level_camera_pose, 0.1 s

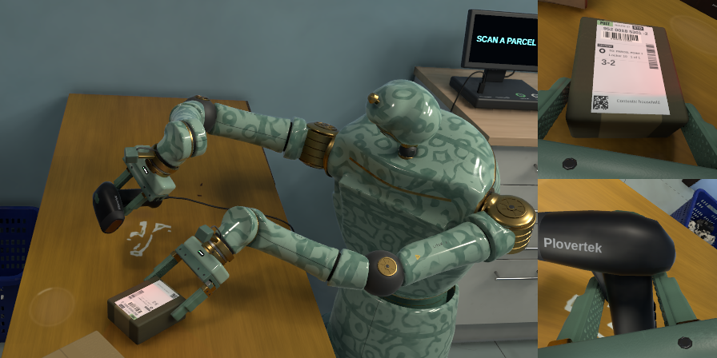R -232 721 1131, -63 78 2, -62 -51 60, 45. L -109 815 949, -68 53 -50, -59 0 81, 102. Camera 850, 6 49 87, 99 -12 0
R442680533437578502438449560045 L473704487432553450441500581102

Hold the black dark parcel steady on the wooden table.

R442680533437578502438449559035 L473704487432553450441500581099
